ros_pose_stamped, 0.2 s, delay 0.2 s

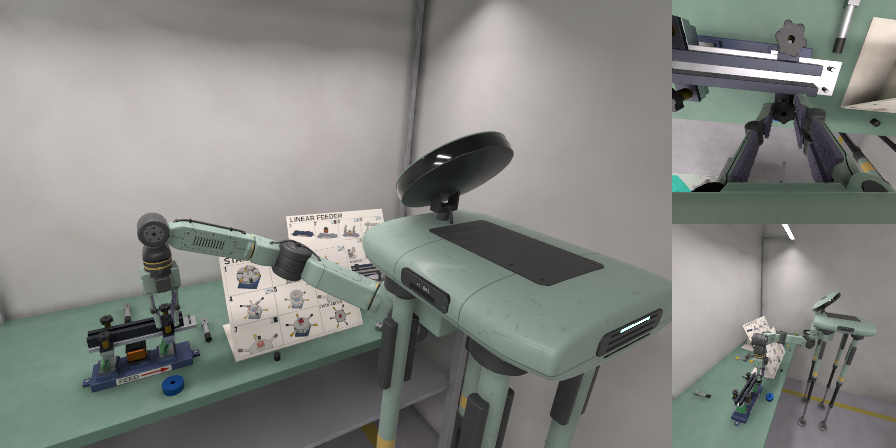R 487 589 1024, 0 0 -100, 9 -100 0, 26. Base. Camera -422 581 1580, 83 -44 -33, -46 -89 3
pose: {position: {x: 0.4873, y: 0.5892, z: 1.0238}, orientation: {x: -0.999, y: -0.047, z: 0.002, w: 0.001}}
gripper: {position: 0.0262}
base: {forward: 0.0000, left: 0.0000, turn_left: 0.000}

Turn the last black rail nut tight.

pose: {position: {x: 0.4880, y: 0.5884, z: 1.0239}, orientation: {x: -0.909, y: 0.416, z: 0.002, w: 0.002}}
gripper: {position: 0.0003}
